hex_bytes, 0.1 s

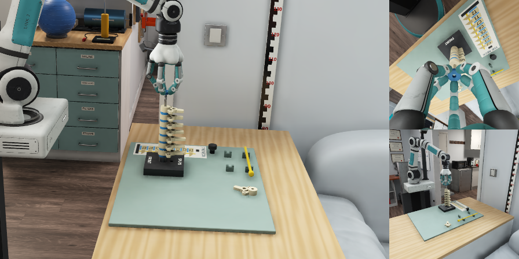R -63 515 1734, 0 100 0, 100 0 1, 26, tips 0 -20 147, 18 -6 147, 13 18 146, -12 17 147, -20 -6 147. Base. Camera 802, 2 35 94, 100 -6 0

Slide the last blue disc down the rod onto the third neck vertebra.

8017F480E800800800EEF800800800800800800800800800800800800800800800800800800
